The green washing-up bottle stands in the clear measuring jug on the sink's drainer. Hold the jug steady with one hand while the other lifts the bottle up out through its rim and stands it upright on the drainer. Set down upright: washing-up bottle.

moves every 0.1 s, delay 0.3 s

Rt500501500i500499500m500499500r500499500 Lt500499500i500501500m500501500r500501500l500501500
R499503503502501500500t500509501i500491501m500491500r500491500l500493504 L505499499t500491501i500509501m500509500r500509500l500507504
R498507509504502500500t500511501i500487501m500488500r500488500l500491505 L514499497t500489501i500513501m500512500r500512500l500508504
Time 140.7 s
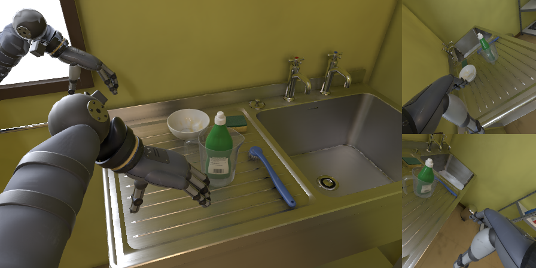C537 R487602342500600500596500529096t515488623i521606624m504606625r487607622l472604602e456562254 L426604442500600500404500471096t515512623i521394624m504394625r487393622l472396602e339601449

R498512518508504500500t500515501i500486501m500488500r500488500l501491504 L527498494500499500500t500485501i500514501m500512500r500512500
R499516527512506501500t500513500i500488500m500488500r500488500l501490504 L539497492t500487500i500512500m500512500r500512500l501507503
R500518533514507501500t500513500i500488500m500488500r500488500l501492503 L547496490500499499500t500489500i500510500m500512500r500512500l501508503
R501518536515507501500t500513500i500489500m500488500r500488500l500487502 L550495489501498498500t500487500m500504500r500508500l500509503
R500518537516507501500t500512500i500489500m500488500r500488500l500487501 L551494489t500497500i500502500m500503500r500502500l500507501
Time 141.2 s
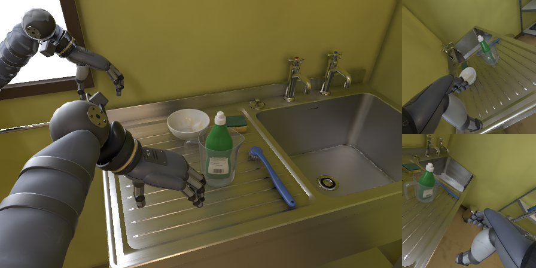C537 R486606348500600509597498524076t515501624i521591626m504594625r488594622l472595607e456565256 L435603440500600500405500470076t515499624i521409626m504406625r487406622l472404606e346601449

R500517538516508500500t500504500i500498500m500499500r500494500l500493500 L551493489500499499500t500491500i500505500m500503500r500501500
R500516538516508500500t501519497i500490499m500496499r500494500l500496499 L551493489500498499500t500503500i500501500m500503500r500501500l500501500
R501517538516508501500t500502500i500497500m500496500 L551494490i500499500
R502517538516508501500t501510498i500492499m500494499 L551495490501499498500i500498500
R501517538516508500500t502521494i500487497m500489498 L551495489501499498500t500502500
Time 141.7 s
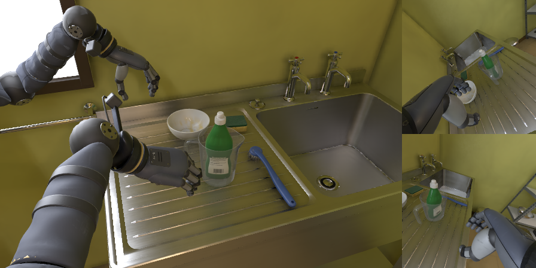C537 R487615370502593537599494509047t515517624i521578626m504580625r488578622l473579610e456576267 L462600434501600500405501468054t515486624i521418626m504416625r488415622l473414609e374600442

R501516539516508500500t500496501i500502500m500499500 L551495489500498498500
R501517539516508501500t499490502m500501501e488519530 L551496489500498498500
R502518537515507501500e490508530 L550497490
R502518534514507500500e490502529 L548499491501499498500
R502515529513507500500e490500528 L541501492
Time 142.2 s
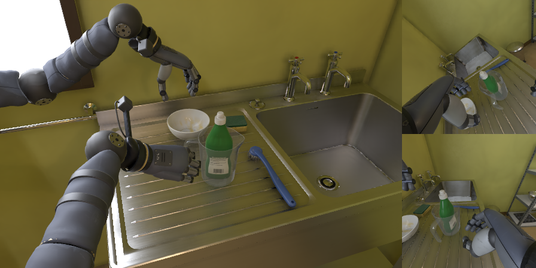C537 R488624392508578562600495493023t516532622i521568624m504572624r488575622l473577609e452589282 L491597428502600501406502465058t515490624i521417626m504416625r488416622l472414609e397593429

R501514524511506500500e491495526 L533503493500498499500
R501511517508504500500e494490521 L523506495
R501508510505502500500e496491514 L514508498
R501505504502501500500e498495508 L506507500
R500501501501501500500e499499503 L502503500500500499500
